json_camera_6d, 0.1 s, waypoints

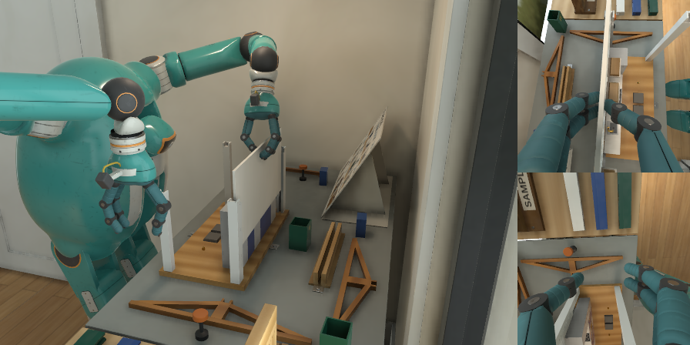R -222 98 812, 2 94 35, -95 -9 29, 57, tips 0 -37 145, 12 37 146, -12 37 146. L 3 -48 1085, -5 99 -9, -95 -2 30, 0, tips 0 7 145, 12 -10 146, -12 -10 146. Base. Camera 584, -1 -94 -35
{"right": {"position": [-0.222, 0.098, 0.812], "rotation": [-0.304, 0.341, -0.890, -0.953, -0.092, 0.290], "gripper": 0.057, "thumb": [0.000, -0.037, 0.145], "index": [0.012, 0.037, 0.146], "middle": [-0.012, 0.037, 0.146]}, "left": {"position": [0.003, -0.048, 1.085], "rotation": [-0.295, -0.103, -0.950, -0.954, -0.019, 0.298], "gripper": 0.000, "thumb": [0.000, 0.007, 0.145], "index": [0.012, -0.010, 0.146], "middle": [-0.012, -0.010, 0.146]}, "base": [0.000, 0.000, 0.000]}

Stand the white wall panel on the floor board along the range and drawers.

{"right": {"position": [-0.223, 0.099, 0.813], "rotation": [-0.305, 0.328, -0.894, -0.952, -0.091, 0.291], "gripper": 0.057, "thumb": [0.000, -0.037, 0.145], "index": [0.012, 0.036, 0.146], "middle": [-0.012, 0.036, 0.146]}, "left": {"position": [0.000, -0.045, 1.087], "rotation": [-0.295, -0.100, -0.950, -0.954, -0.024, 0.299], "gripper": 0.000, "thumb": [0.000, -0.015, 0.132], "index": [0.012, 0.010, 0.136], "middle": [-0.012, 0.009, 0.137]}, "base": [0.000, -0.001, 0.000]}
